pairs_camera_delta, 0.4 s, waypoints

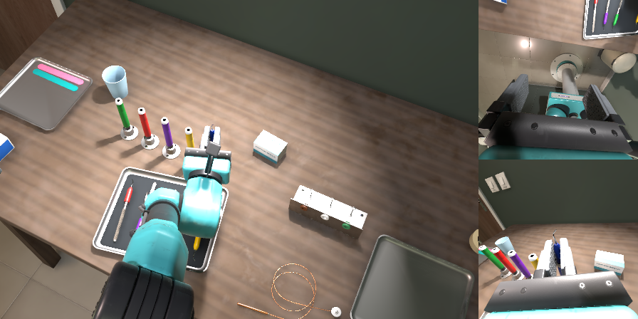R -58 -51 1047, 10 -85 51, 99 9 -5, 11. L -446 3 788, 0 52 85, 88 41 -25, 94. Camera 1025, 0 -52 -85

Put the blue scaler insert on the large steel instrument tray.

R: position x=+0 y=-4 z=-6 rotation rx=+0.0 ry=+0.0 rz=+0.1 grip=-11
